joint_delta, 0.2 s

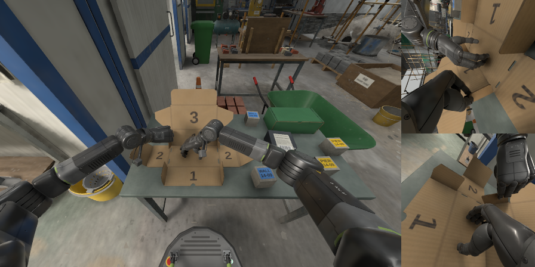R joints 60 17 -72 82 68 -60 -18, 475 41 20, -1 -7 -100, 26 96 -7, 64, tips 15 8 124, 22 87 125, 3 87 125, -12 86 122, -27 88 109. L joints 46 49 -56 102 63 -36 -61, 549 164 86, 71 2 -70, -3 100 0, 0, tips 14 -41 124, 17 -52 126, 6 -45 63, -10 -43 56, -22 -42 51. Torso joints 289. Base. Head 0 45. Camera 92 0 600, 68 0 -73, 0 -100 0

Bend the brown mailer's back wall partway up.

R499492487484496487500501t500501500i499500500m502501501r500500500l500501500 L521476493451529498463500t505473487i505527485m500500500r500500500l500500500 B500500500
